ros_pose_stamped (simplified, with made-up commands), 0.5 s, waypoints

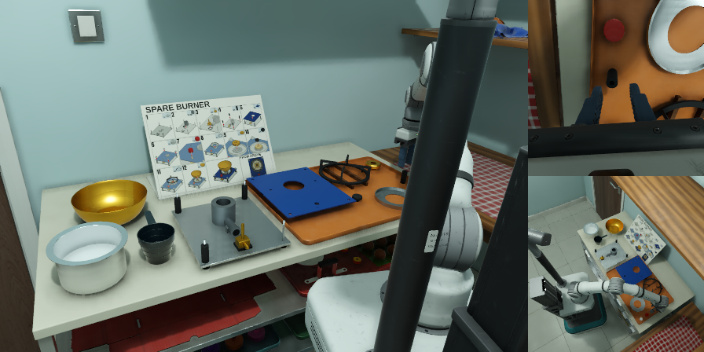R 647 -286 84, -1 1 -100, -47 88 1, 36. Base. Camera -451 436 585, 89 -18 -42, -19 -98 3
pose: {position: {x: 0.6474, y: -0.2862, z: 0.0840}, orientation: {x: 0.242, y: -0.970, z: -0.004, w: 0.004}}
gripper: {position: 0.0359}
base: {forward: 0.0000, left: 0.0000, turn_left: 0.000}

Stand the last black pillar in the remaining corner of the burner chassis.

pose: {position: {x: 0.6471, y: -0.2926, z: 0.0370}, orientation: {x: 0.242, y: -0.970, z: -0.002, w: 0.003}}
